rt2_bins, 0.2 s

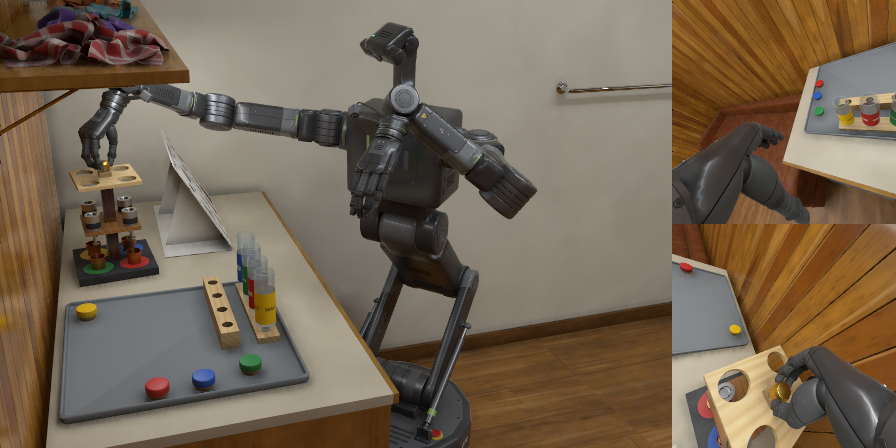R 556 -588 1111, -1 0 -100, 100 -4 -1, 21, tips 15 28 124, 24 63 125, 6 64 125, -10 40 62, -21 40 56. L 499 148 1135, -1 0 -100, -100 0 1, 96, tips 15 12 123, 21 -106 124, 4 -106 125, -13 -107 122, -28 -104 102. Base. Camera 1766 796 1665, -80 -46 -38, -50 86 1

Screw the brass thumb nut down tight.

0 128 128 128 128 127 57 238 128 128 128 128 128 128 128 128 128 128 128 127 128 128 127 128 128 128 128 128 128 0 128 128 128 128 128 128 128 128 128 128 128 128 128 128 128 128 128 128
